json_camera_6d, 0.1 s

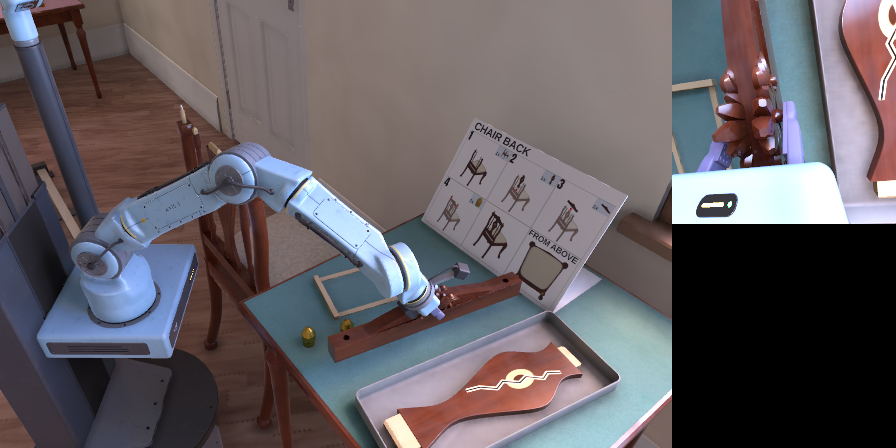R 202 177 1109, 52 50 69, 42 56 -72, 47. Base. Camera 1645, 0 -78 -62
{"arm": {"position": [0.202, 0.177, 1.109], "rotation": [0.742, -0.666, -0.080, 0.423, 0.557, -0.715], "gripper": 0.047}, "base": [0.000, 0.000, 0.000]}

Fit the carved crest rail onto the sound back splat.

{"arm": {"position": [0.202, 0.166, 1.099], "rotation": [0.742, -0.665, -0.081, 0.423, 0.559, -0.713], "gripper": 0.038}, "base": [0.000, 0.000, 0.000]}
